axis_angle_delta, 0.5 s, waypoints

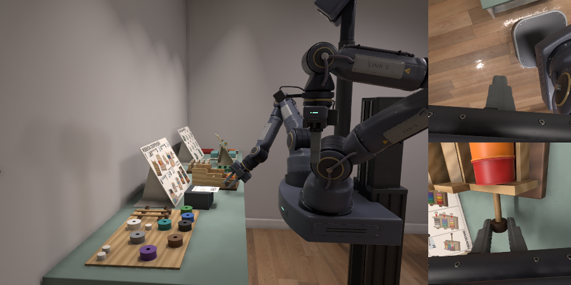R 392 -379 47, 70 -6 -71, -71 7 -71, 22. L 151 362 323, 0 0 -100, -34 -94 0, 0. Base. Camera 325 1040 444, 9 -99 -13, -100 -9 0

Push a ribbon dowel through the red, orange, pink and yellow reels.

right position: -0.3 -2.9 0.0; gripper: 0.0
left rotation: -0.98 0.19 0.00 0.1; gripper: 0.0
base: 0.0 0.0 0.0
